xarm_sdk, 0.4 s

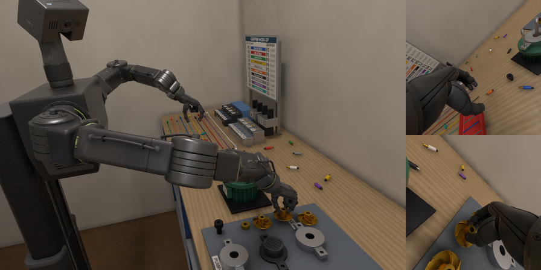R 634 -175 48, -1 0 -100, 100 1 -1, 13, tips 12 25 104, 20 50 106, 5 51 105, -8 35 48, -18 35 43. L 451 271 240, 0 0 -100, -100 0 0, 38, tips 12 -14 104, 20 -65 106, 6 -65 106, -9 -34 55, -18 -33 50. Base. Camera 285 -818 604, 17 91 -37, 97 -22 -9
right.set_servo_cartesian([634.1, -175.1, 47.9, -179.7, 0.1, 90.3])
right.set_gripper_position(136)
right.move_thumb(12.3, 25.2, 104.1)
right.move_index(19.8, 50.1, 105.8)
right.move_middle(4.6, 51.4, 105.0)
right.move_ring(-8.3, 35.2, 47.5)
right.move_little(-18.4, 34.7, 42.9)
left.set_servo_cartesian([451.5, 270.6, 240.2, 179.9, -0.1, -89.7])
left.set_gripper_position(401)
left.move_thumb(12.2, -14.0, 104.3)
left.move_index(20.2, -64.6, 105.7)
left.move_middle(5.6, -64.6, 105.5)
left.move_ring(-8.6, -33.8, 55.4)
left.move_little(-17.7, -33.2, 49.9)
base.move(0.0, 0.0, 0.0)

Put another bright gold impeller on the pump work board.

right.set_servo_cartesian([633.6, -174.0, 35.1, -179.9, 0.0, 90.2])
right.set_gripper_position(6)
right.move_thumb(13.8, 39.3, 99.7)
right.move_index(18.2, 41.3, 102.8)
right.move_middle(4.5, 45.2, 102.3)
right.move_ring(-8.4, 34.4, 48.3)
right.move_little(-18.2, 34.7, 42.8)
left.set_servo_cartesian([451.2, 270.8, 240.3, 179.9, -0.1, -89.7])
left.set_gripper_position(406)
left.move_thumb(12.3, -13.9, 104.3)
left.move_index(20.1, -65.3, 105.6)
left.move_ring(-8.6, -33.8, 54.7)
left.move_little(-18.3, -33.3, 49.3)
base.move(0.0, -0.1, 0.0)
